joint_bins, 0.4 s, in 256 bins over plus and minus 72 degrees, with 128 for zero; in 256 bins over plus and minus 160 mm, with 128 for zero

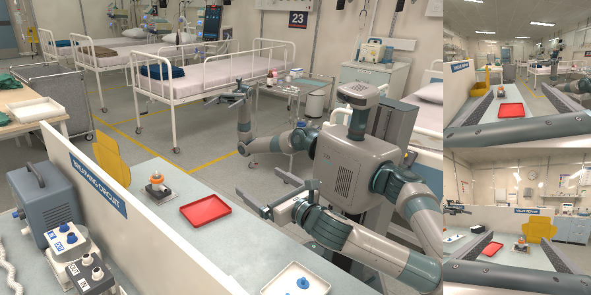R joints 12 59 70 125 -75 88 9, 390 -513 285, 90 42 -8, 41 -90 -11, 128. L joints 92 51 -70 96 -21 51 -50, 606 97 279, -1 -100 -7, -99 0 15, 128. Torso joints 463. Base. Camera 1084 677 755, -46 -77 -44, -86 51 1

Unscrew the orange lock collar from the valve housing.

128 128 128 128 128 128 128 255 128 128 128 129 128 128 128 255 128 178 62 128
